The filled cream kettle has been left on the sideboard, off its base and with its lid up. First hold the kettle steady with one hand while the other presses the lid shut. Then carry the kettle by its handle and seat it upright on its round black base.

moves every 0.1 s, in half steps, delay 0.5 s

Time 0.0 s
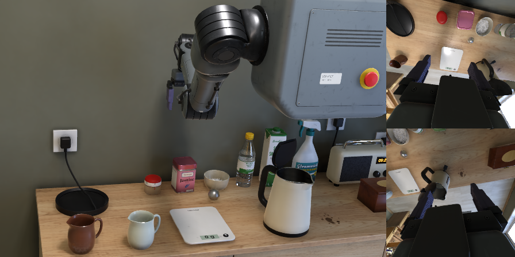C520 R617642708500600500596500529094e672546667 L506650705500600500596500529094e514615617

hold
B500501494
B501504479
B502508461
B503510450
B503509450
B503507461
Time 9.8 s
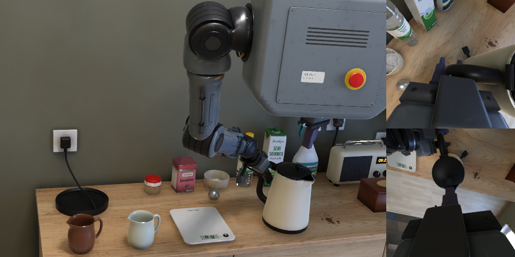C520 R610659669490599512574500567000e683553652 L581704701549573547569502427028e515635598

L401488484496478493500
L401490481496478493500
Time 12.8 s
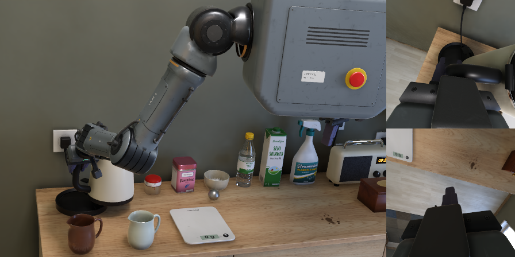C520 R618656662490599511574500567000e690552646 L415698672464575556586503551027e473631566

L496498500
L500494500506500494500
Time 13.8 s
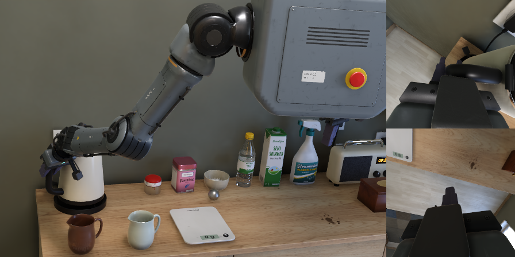C520 R618656662490599511574500567000e690552646 L398703672455575549574501567027e471629576

R497500502 L500490504
L500490507507500493500
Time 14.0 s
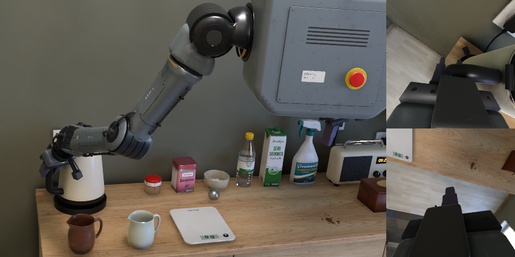C520 R618656662490599511574500567000e690552646 L397703672456575549574500567027e471629576

R498498504
hold
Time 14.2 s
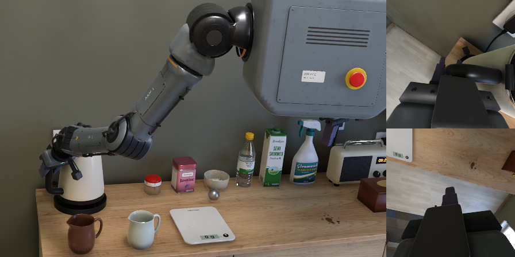C520 R618656662490599511574500567000e690552646 L397703672455575549574500567027e471629576

R497500502
hold
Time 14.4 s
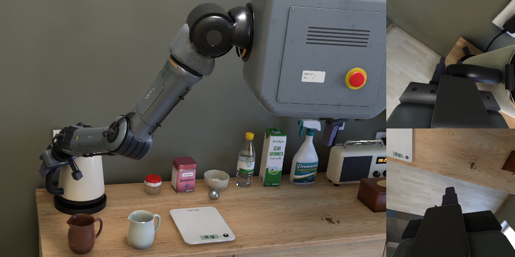C520 R618656662490599511574500567000e690552646 L397703672456575549574500567027e471629576

L497492507510500494500
L492492510514500496500
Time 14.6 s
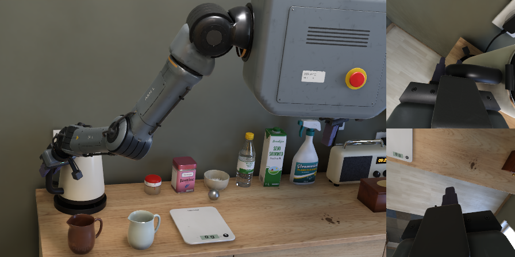C520 R618656662490599511574500567000e690552646 L397703672456575550574500567027e471629577

L488492512517498501500
L492496510518498503500
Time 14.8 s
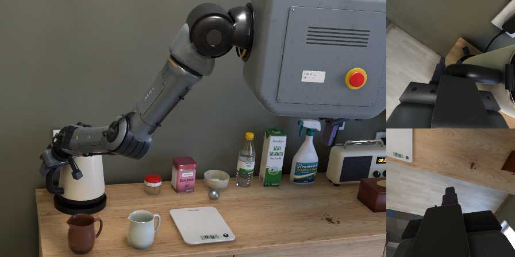C520 R618656662490599511574500567000e690552646 L397703672456575550574500567027e471629577

L499500506517498501500
L501502502
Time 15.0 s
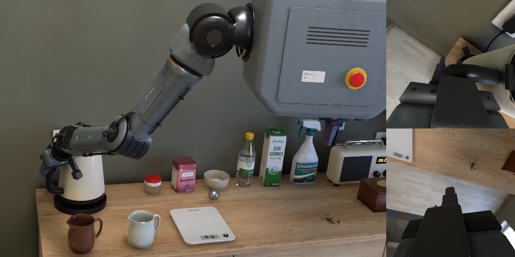C520 R618656662490599511574500567000e690552647 L397703672456575550574499567027e471629577

L501502502507500496500
L499500503
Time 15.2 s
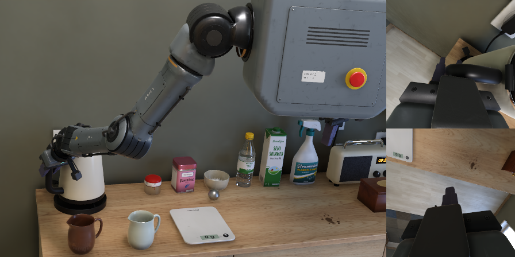C520 R618656662490599511574500567000e690552647 L396703673454571553574499567027e471629577

hold
hold
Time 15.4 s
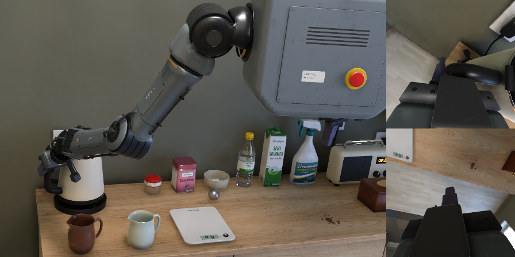C520 R618656662490599511574500567000e690552647 L395703673452567556574498567027e472629577

hold
L499500506
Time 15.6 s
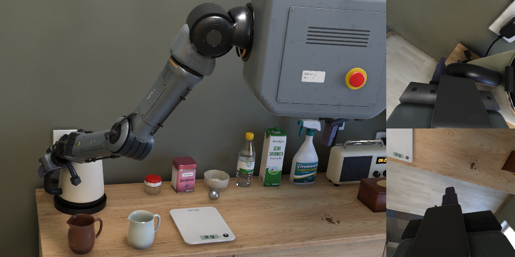C520 R618656662490599511574500567000e690552647 L396704673451567556574498567027e472629577

L497504507503500493500
L495506508500500493500
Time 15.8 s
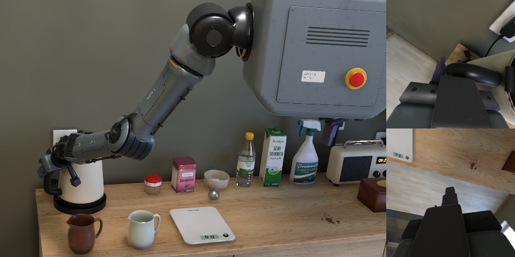C520 R618656662490599511574500567000e690552647 L395705673451566557574498567027e472629578

L495506508497500492500
L498506508496500493500
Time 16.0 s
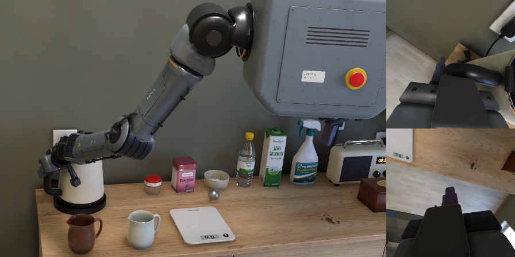C520 R618656662490599511574500567000e690552647 L395705673451567557574498567027e472629578

L498506508494500494500
L500508504493500497500
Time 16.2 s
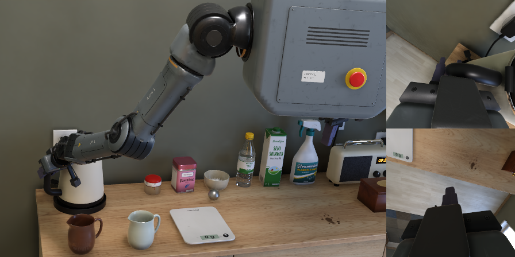C520 R618656662490599511574500567000e690552647 L395705674452567557574497567027e472629579

L501510502494500501500
hold
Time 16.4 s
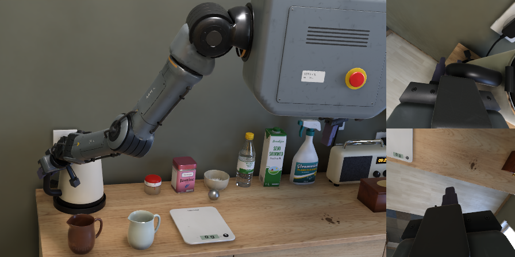C520 R618656662490599511574500567000e690552647 L394706675453568556574496567027e471628581

hold
hold
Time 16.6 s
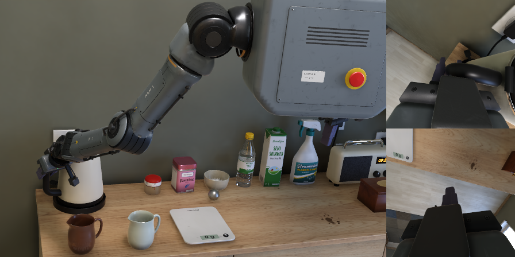C520 R618656662490599511574500567000e690552647 L394707675454570555574496567027e470627584

L503512501491500508525
hold
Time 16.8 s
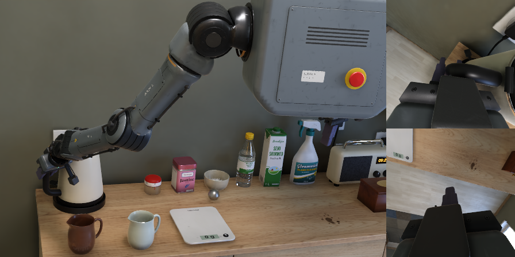C520 R618656662490599511574500567000e690552647 L394707676454571554574497567027e470626585

hold
hold
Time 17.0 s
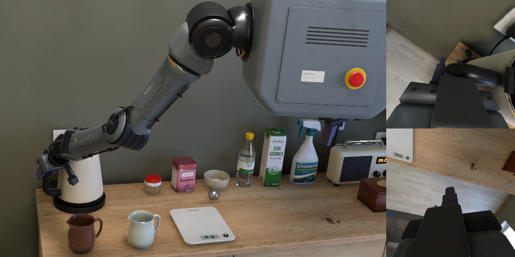C520 R618656662490599511574500567000e690552647 L393707676454571554574497567027e470626585

hold
hold
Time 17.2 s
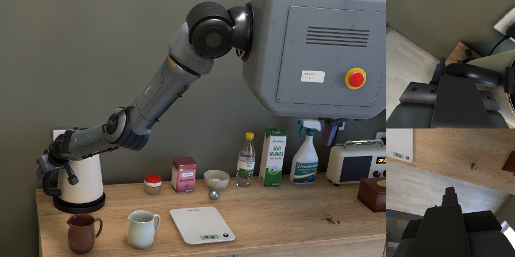C520 R618656662490599511574500567000e690552647 L393707676454571553574498567027e470626586

hold
hold
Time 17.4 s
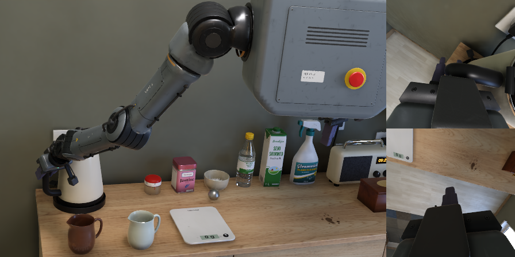C520 R618656662490599511574500567000e690552647 L393708676452571552574501567027e470626586

L506494491
L517478482
